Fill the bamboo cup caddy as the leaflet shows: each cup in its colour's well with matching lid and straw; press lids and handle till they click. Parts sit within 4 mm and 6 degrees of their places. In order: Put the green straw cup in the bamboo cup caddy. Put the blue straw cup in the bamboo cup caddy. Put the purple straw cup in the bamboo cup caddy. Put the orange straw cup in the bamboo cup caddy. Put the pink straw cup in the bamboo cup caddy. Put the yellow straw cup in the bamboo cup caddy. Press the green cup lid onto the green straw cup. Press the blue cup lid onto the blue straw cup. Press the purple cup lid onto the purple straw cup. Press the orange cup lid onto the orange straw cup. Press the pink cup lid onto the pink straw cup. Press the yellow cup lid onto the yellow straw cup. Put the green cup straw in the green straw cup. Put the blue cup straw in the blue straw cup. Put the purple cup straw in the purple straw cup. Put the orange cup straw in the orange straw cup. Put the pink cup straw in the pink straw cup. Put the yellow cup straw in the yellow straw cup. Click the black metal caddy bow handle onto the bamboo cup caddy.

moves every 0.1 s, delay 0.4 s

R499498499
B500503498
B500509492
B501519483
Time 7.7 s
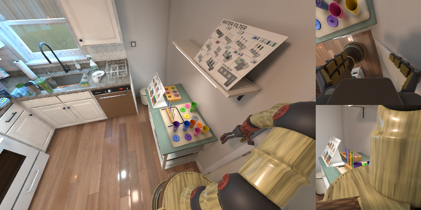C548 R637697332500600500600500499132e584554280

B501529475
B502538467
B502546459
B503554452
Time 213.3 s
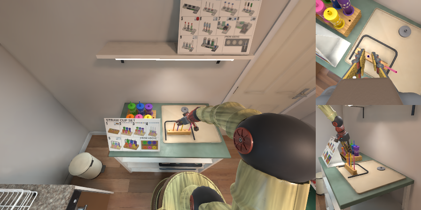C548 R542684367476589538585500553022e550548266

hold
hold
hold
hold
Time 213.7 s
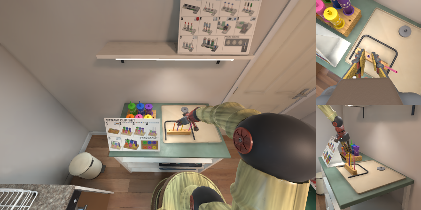C548 R542684367476589538585500553022e549548267

hold
hold
hold
hold
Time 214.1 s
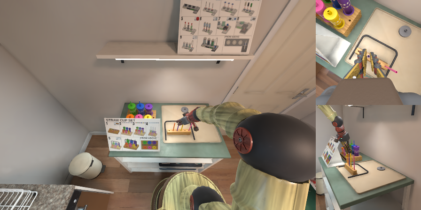C548 R542684367476589538585500553008e549548267

hold
R500484499
R500468500
R500452505
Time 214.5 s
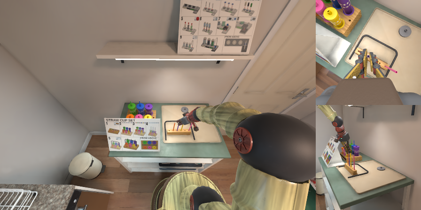C548 R542684367476589538585500553007e549548267

R499447512
R495448524
R488454533
R479461539
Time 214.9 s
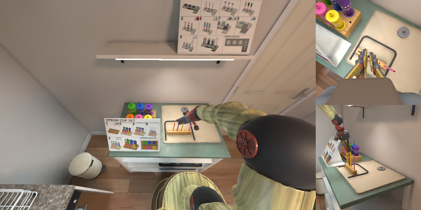C548 R542676367476589539585500553006e549544261

R471466539
R464470536
R459474533
R455478530
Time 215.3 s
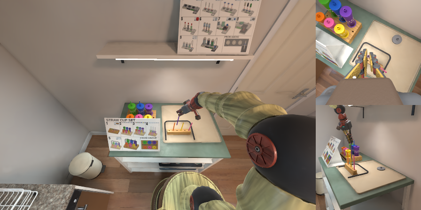C548 R540659375476589538585500553006e548541262

R453482528501501501500
R451484526
R449486525
R449489523
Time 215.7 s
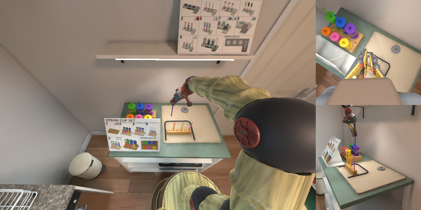C548 R526647390477590537585500553006e546540269

R450491521
R456494517
R463495514
R472496510
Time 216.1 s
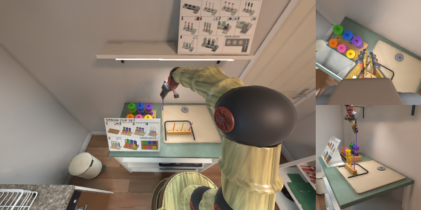C548 R503641402477590538585500552006e538542280

R481497508
R490498504
hold
hold
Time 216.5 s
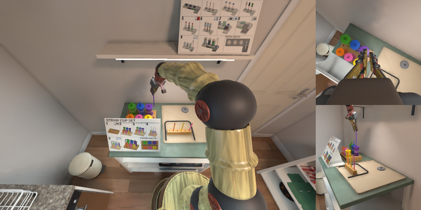C548 R488639408477590538585500553006e534545286

hold
hold
R501498499
hold
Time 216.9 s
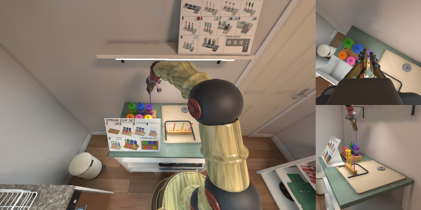C548 R482639411476589538585500553006e532546289

hold
hold
hold
hold
R502498498
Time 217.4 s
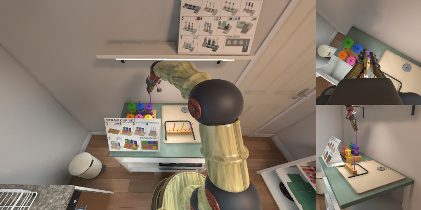C548 R482639411476589538585500553006e531546289

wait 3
R493498503
R486500507
R486505506
R492510503
R498509500
R502508498
hold
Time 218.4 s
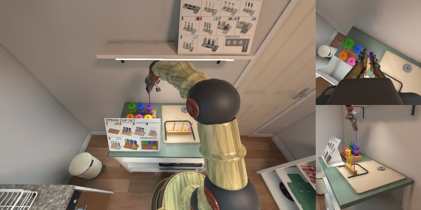C548 R479639413476589538585500553006e530547291

hold
hold
R500499499
hold
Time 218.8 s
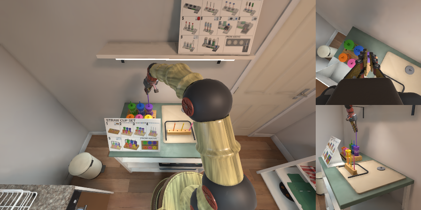C548 R477643413476589538585500553006e529548292

hold
R502509498501500500500
R503521497
R502533496501500501500
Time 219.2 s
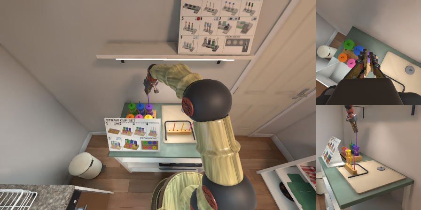C548 R477644413476589538585500553006e529549293

R502536498
R502539498
R502541498
R501538498
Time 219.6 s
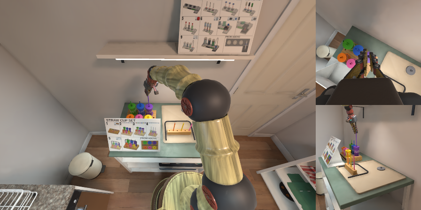C548 R477650413476589539585500553006e528550294

R501533498
R501524498
R501518498
R501513499
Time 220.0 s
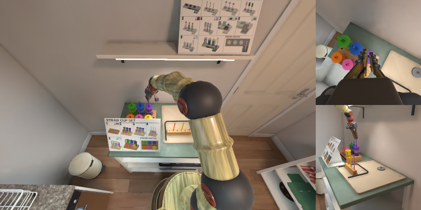C548 R478666413476589539585500553006e527555299

R501510498
R502506499
hold
hold
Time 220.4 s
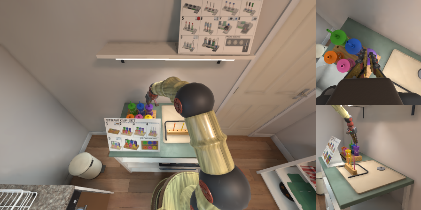C548 R478676413475589539585500553006e525558302

R501499498
hold
R501499499500500499515
hold
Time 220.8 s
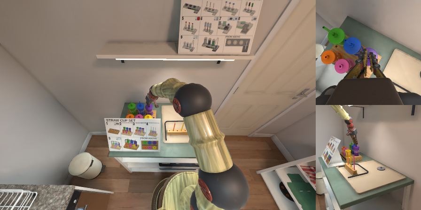C548 R478679413475589539585500553006e525559303

R501499499500500500500
hold
hold
hold
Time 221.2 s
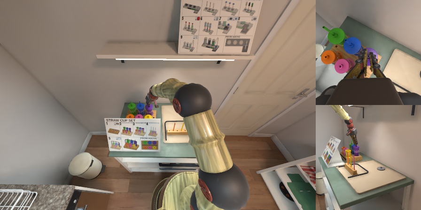C548 R478679413476589540585500553006e525559303

hold
hold
hold
hold
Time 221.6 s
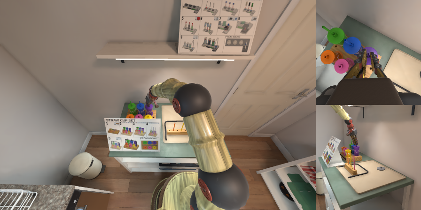C548 R478679413476589539585500553015e525559303

R505485493
R510471486
R518459476
R526460468500499500500
R534469463499498500500
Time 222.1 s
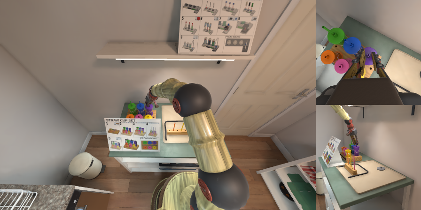C548 R478679413476589539585500553022e525559303

R540481461499498500500
R544494460
R545500460499498499500
R546507460
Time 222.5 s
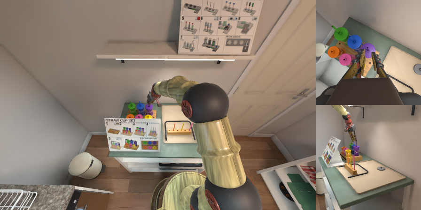C548 R484666405475588540585500553022e531551291

R546512462499498499500
R546518463499498500500
R545521465499498500500
R544524466499498499500
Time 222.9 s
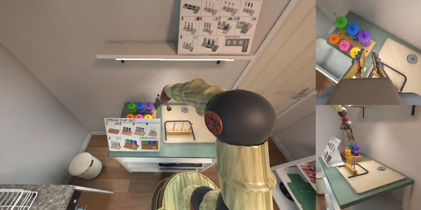C548 R500662390474588539584500555022e539544277

R542525469
R537525473499499499500
R531522478
R524517484
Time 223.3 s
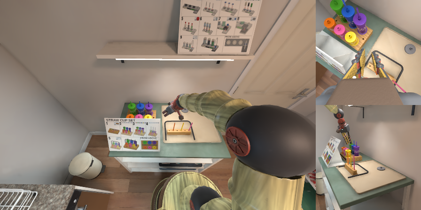C548 R519670374473588538582500558022e545544265

R517512488499500499500
R510506493
hold
hold
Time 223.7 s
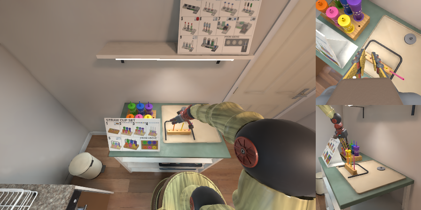C548 R532679366473589537581500559022e547547262

hold
hold
hold
R500499500
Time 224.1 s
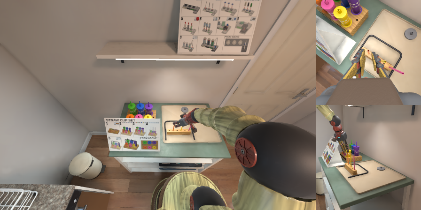C548 R536682363473589536581500559022e548548262

hold
hold
R501498499
hold
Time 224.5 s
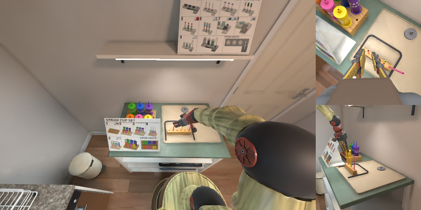C548 R536682363473589536581500559022e548548262

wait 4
R499506501
R497514504
R495519506
R495517507
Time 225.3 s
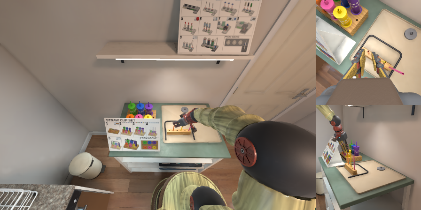C548 R536682363473589536581500559022e548548262

R496514505
R497510503
R499504501
hold
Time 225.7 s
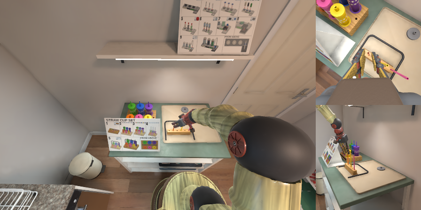C548 R535688365473589536581500559022e548551267

hold
R501499499501500500478
R501499499
hold
